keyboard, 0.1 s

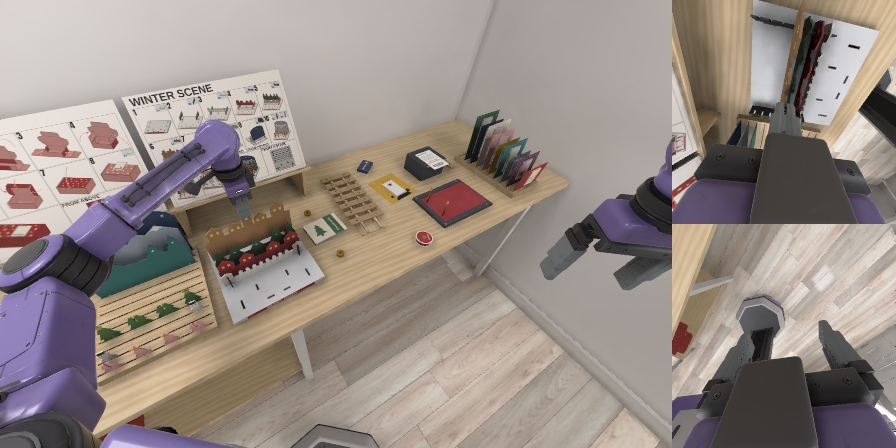R 372 342 215, 0 100 0, 99 0 -16, 94. L -243 505 504, 0 100 0, 53 0 -85, 2. Base. Camera 702, 0 74 68, 100 0 0

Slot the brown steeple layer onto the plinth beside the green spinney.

L> f6 x2
